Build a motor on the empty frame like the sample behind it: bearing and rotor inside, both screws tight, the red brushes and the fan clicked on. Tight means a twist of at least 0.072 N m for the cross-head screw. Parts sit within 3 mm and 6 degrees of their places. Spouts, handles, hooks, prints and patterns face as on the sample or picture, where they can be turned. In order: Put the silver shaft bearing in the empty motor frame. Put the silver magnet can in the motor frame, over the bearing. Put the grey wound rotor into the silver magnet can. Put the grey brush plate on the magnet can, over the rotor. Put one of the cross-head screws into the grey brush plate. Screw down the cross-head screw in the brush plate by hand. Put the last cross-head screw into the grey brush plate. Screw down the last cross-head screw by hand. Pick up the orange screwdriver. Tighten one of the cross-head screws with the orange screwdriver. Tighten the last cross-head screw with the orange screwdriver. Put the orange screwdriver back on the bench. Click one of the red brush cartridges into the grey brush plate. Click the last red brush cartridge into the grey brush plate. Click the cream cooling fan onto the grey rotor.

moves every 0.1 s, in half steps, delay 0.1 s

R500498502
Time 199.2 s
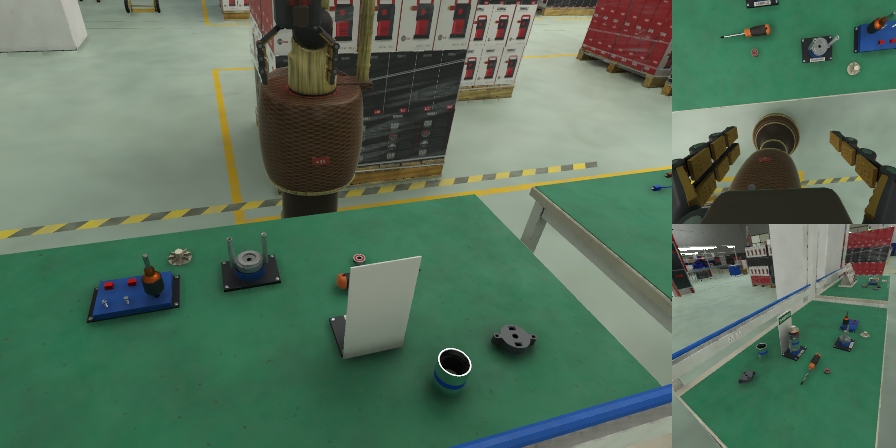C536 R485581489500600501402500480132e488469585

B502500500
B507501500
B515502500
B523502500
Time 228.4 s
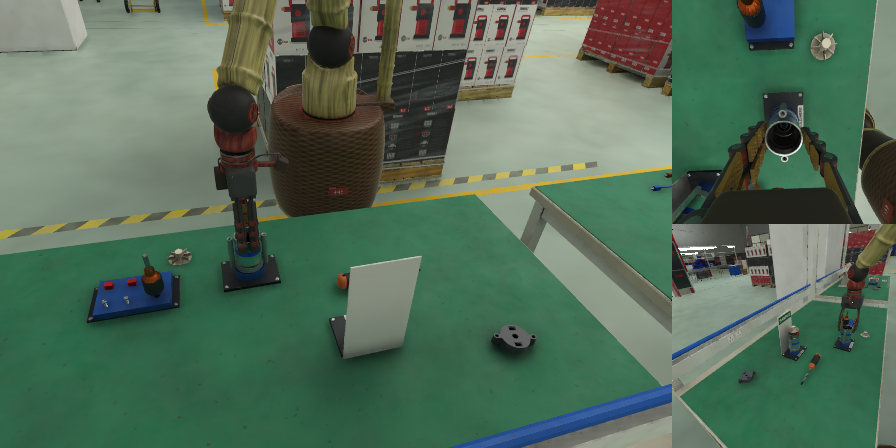C536 R461643428500600500474500597054e482496496

hold
hold
R502498502500500500513
hold
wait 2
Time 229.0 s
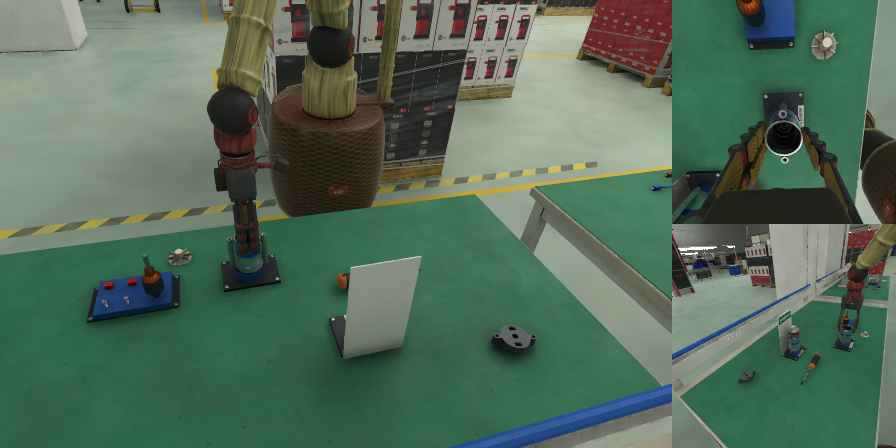C536 R461644428501600500474500597054e482496496

hold
R500496504
hold
hold
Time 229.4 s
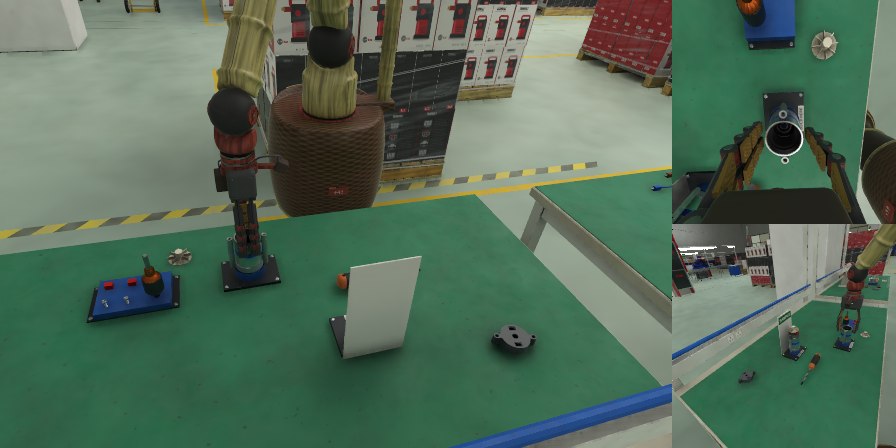C536 R460644428500600500474500597067e482496496

hold
hold
R502474502
R498450500
R479430490
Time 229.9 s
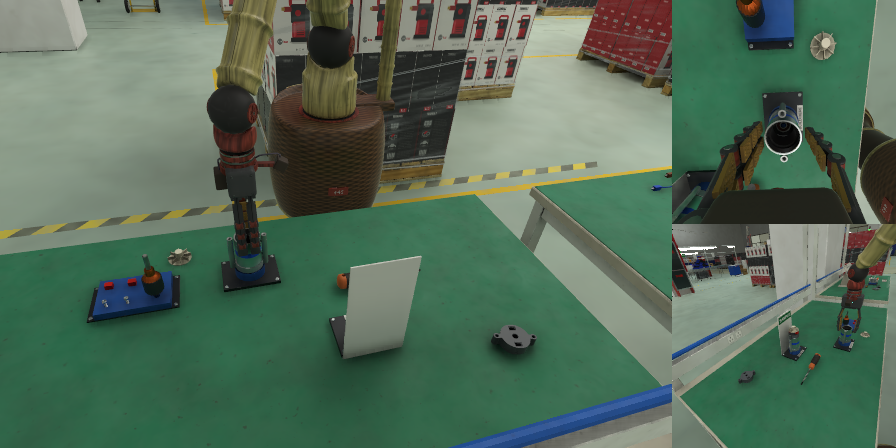C536 R460639428500600500474500597067e482494499

R455430481500500500467
R425446462
R405470453
R396486450
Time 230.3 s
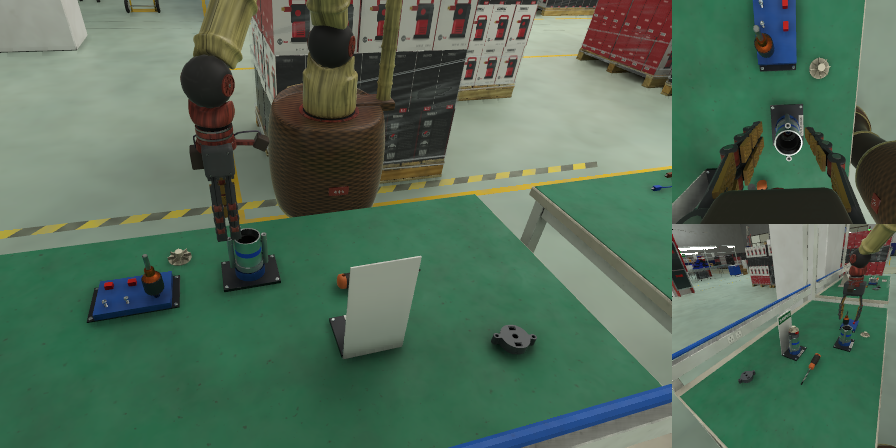C536 R447629421501600500474500597067e477494498

R394486450500502502500
R395484452
R399486452
R413508457
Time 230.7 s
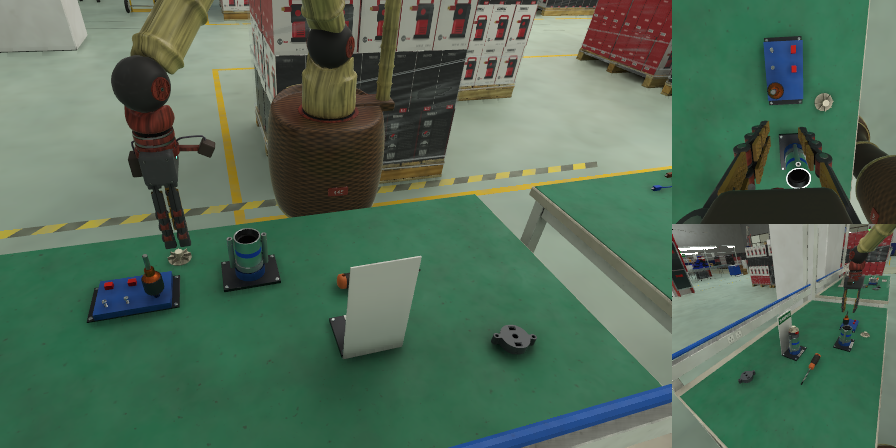C536 R426627411501600501475500597036e467502491

R430532467
R461548483
R486546495
R504528502
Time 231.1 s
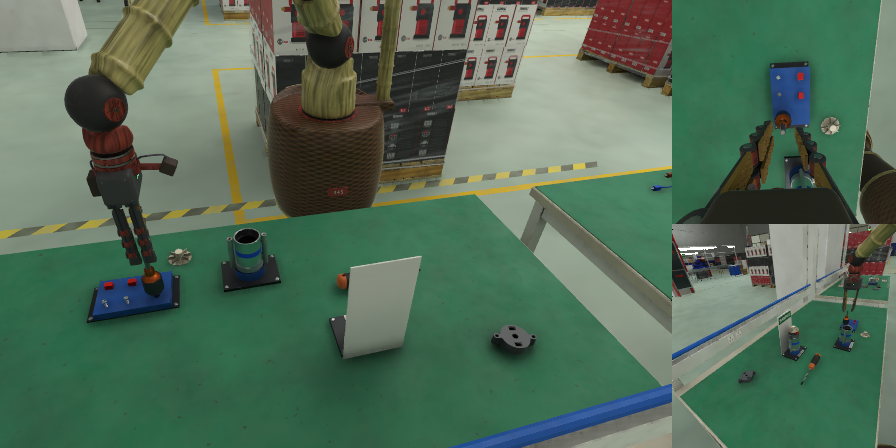C536 R416636406501600501475500597034e460511485

hold
hold
hold
hold
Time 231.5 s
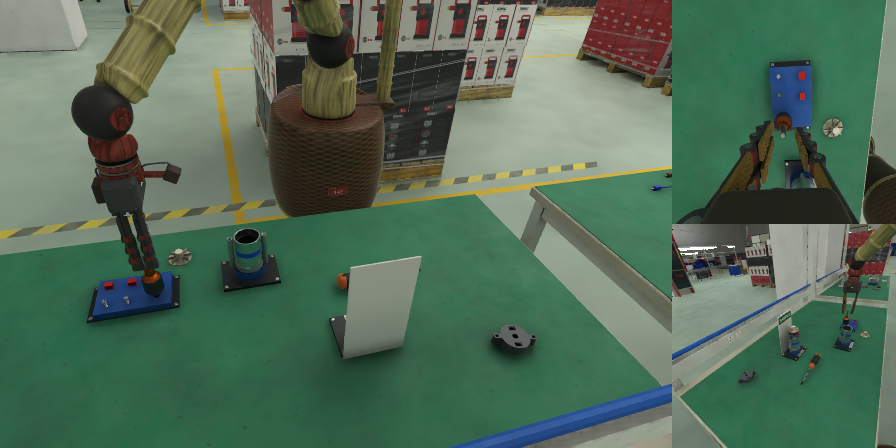C536 R417637406500600500475500597034e460512485

R500514500
R502528500500500500478
R502534502
R502524500
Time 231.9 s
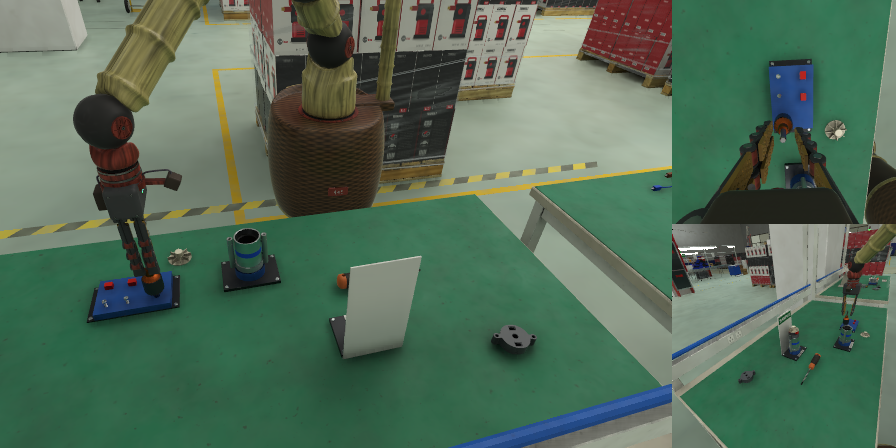C536 R416642406501600501475500597034e459515483

R502510502
hold
hold
R502496502500500502482
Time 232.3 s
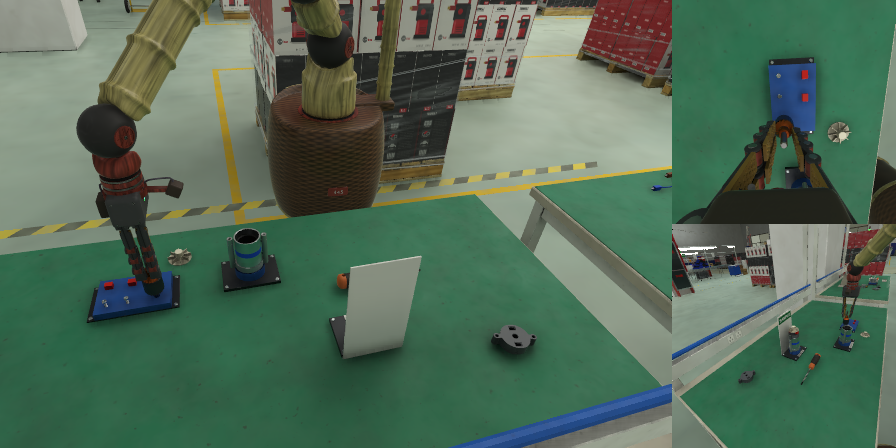C536 R416644405500600500475500597018e459515483

hold
hold
hold
hold
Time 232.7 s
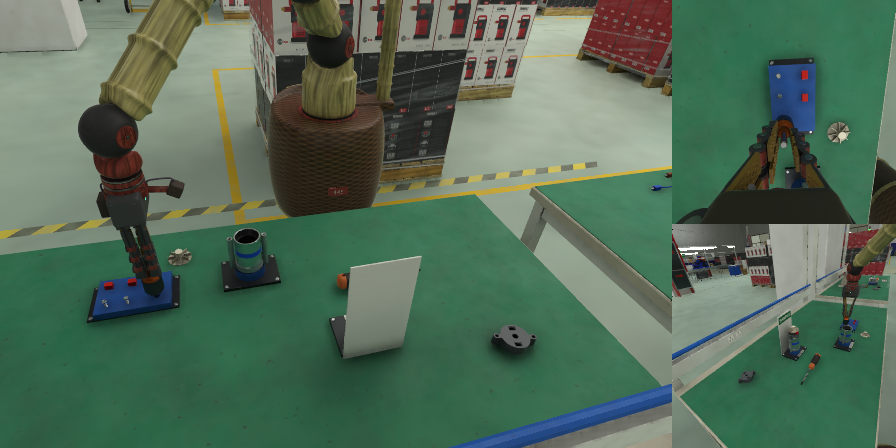C536 R417644405500600501475499597017e459515483

hold
R502478504
R502458504
R508438507
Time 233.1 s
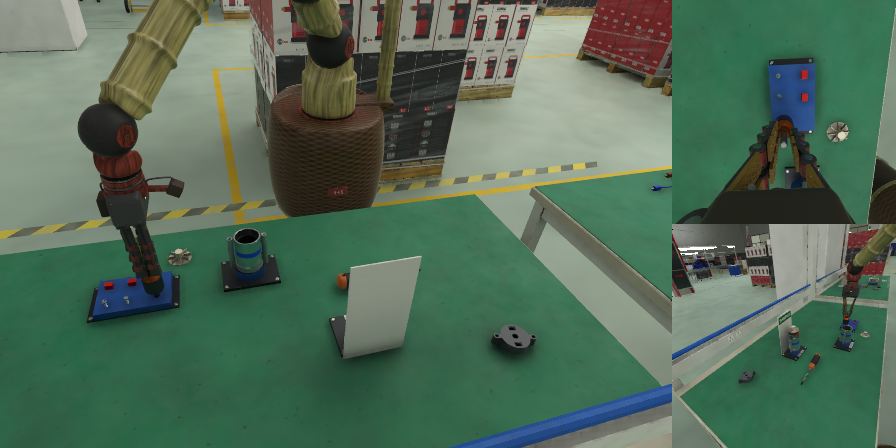C536 R417641406500600500475499597017e460514484

R517428511
R540434521
R562440531
R579448540
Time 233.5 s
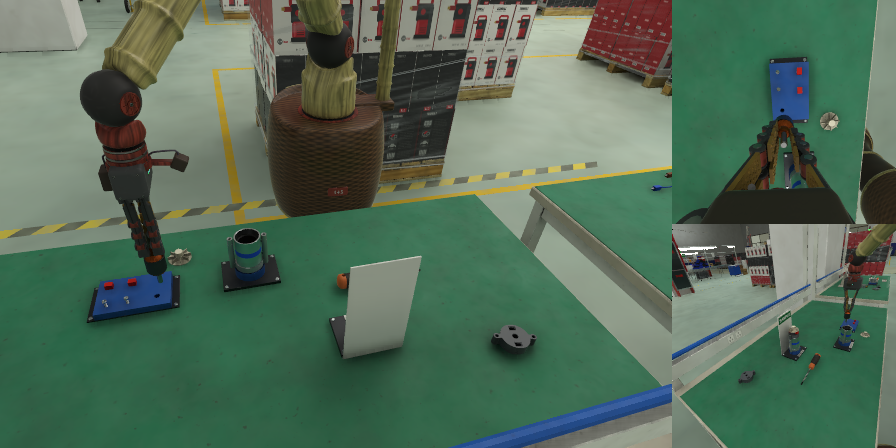C536 R421631408499600500475500597017e463507488

R587448545
R589450547
R589450547
R587452547
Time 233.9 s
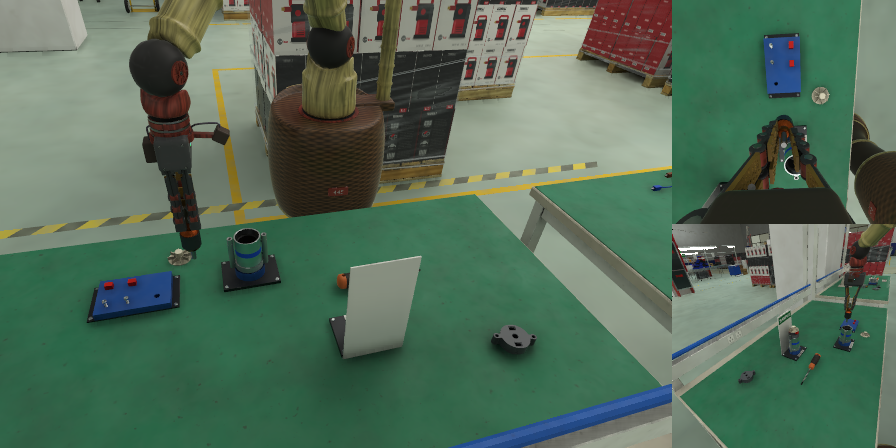C536 R440620418499600500475500597017e476492500

R587454545
R585456543
R579464540
R556490530
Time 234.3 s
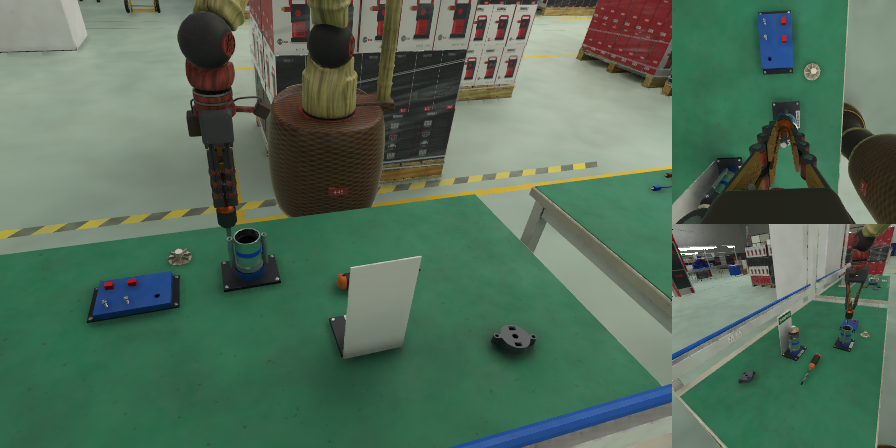C536 R457613426499600500475500597017e486484510

R529514516
R510520507
R502508500500500498500
hold
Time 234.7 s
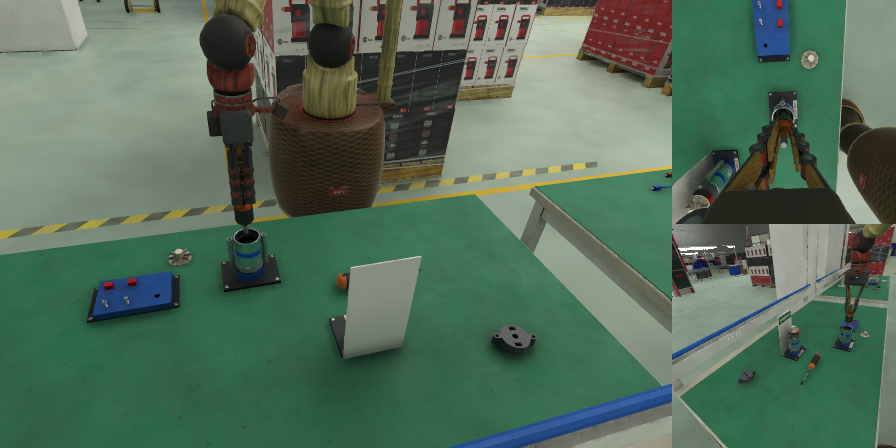C536 R461616428500600501475499597017e487484510

hold
hold
hold
R502504502
